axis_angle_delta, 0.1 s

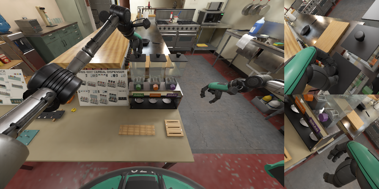R 462 -387 1039, 0 0 -100, 91 42 0, 36, tips 15 21 124, 24 72 125, 6 73 126, -10 40 66, -21 39 59. L 649 26 1222, 2 -2 -100, -92 38 -2, 16, tips 15 -29 124, 24 -61 126, 6 -60 125, -10 -42 57, -22 -42 52. Base. Head 0 45. Camera 85 0 1458, 70 0 -71, 0 -100 0

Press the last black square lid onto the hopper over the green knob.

right position: 0.1 0.0 -0.1; rotation: 0.20 0.98 0.02 0.1; gripper: 3.6; thumb: 0.0 0.0 0.0; little: -0.1 0.0 0.0
left position: 0.0 0.0 -1.8; rotation: 0.48 0.88 0.02 0.5; gripper: 0.1; thumb: 0.3 -2.8 -1.0; index: -0.3 1.5 -0.6; middle: -0.1 1.2 -0.6; ring: 0.0 -0.1 -0.1; little: 0.0 0.0 -0.1
base: 0.0 0.0 0.0
head: -0.1 -0.1
